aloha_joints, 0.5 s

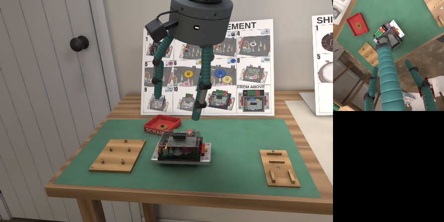R joints 34 8 11 140 -3 11 44, 431 -306 968, 23 -21 -95, -97 -3 -23, 98. Torso joints 785. Base. Camera 354 198 1168, 21 -89 -41, -98 -19 -9
[0.592, 0.146, 0.198, 2.452, -0.045, 0.196, 0.775, 0.76, 0.785, 0.000, 0.000, 0.000]

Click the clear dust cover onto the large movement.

[0.584, 0.155, 0.205, 2.437, -0.062, 0.216, 0.779, 1.00, 0.785, 0.000, 0.000, 0.000]
